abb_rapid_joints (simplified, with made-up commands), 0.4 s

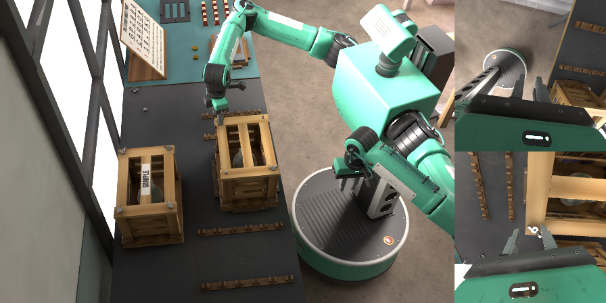R joints 108 37 -98 94 -75 93 -122, 607 -176 213, -1 -1 -100, 3 100 -1, 44. L joints 131 71 -100 135 120 -101 -39, 353 299 270, 1 0 -100, 96 -26 1, 24. Torso joints 542. Base. Camera 980 956 1472, -21 -60 -77, -93 36 -2
T_ROB_R: MoveAbsJ [108.4,36.8,-97.9,94.3,-75.1,92.5,-121.8], v10, fine, tool0;
T_ROB_R: g_MoveTo 43.8;
T_ROB_L: MoveAbsJ [131.4,70.8,-99.7,135.0,119.8,-100.8,-39.4], v10, fine, tool0;
T_ROB_L: g_MoveTo 23.8;
Set_torso [542.1];
Set_base [0.0,0.0,0.0];

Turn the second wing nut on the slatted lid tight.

T_ROB_R: MoveAbsJ [108.2,38.3,-98.3,91.6,-75.8,93.0,-125.8], v80, fine, tool0;
T_ROB_L: MoveAbsJ [131.5,70.7,-99.7,135.0,119.9,-100.8,-39.3], v10, fine, tool0;
Set_base [0.0,0.1,0.0];
